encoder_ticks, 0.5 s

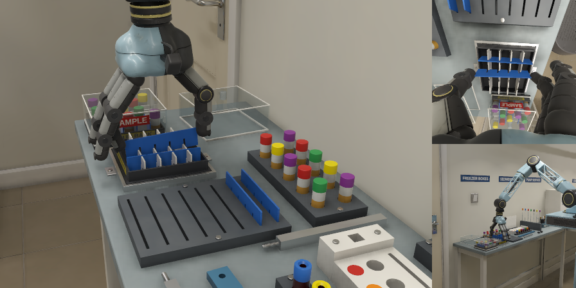R joints 18 53 44 113 -63 38 -110, 647 171 66, 4 2 -100, -100 5 -4, 118, tips 0 -73 176, 30 100 173, 0 68 179, -30 101 174. Torso joints 591. Camera 439 -536 370, 36 84 -41, 92 -39 1
2250,2656,2545,3336,1330,2478,797,118,0,-73,176,30,100,173,0,68,179,-30,101,174,591

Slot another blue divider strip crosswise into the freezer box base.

2253,2670,2551,3325,1348,2496,778,103,0,-68,177,30,100,173,0,60,179,-30,100,174,591
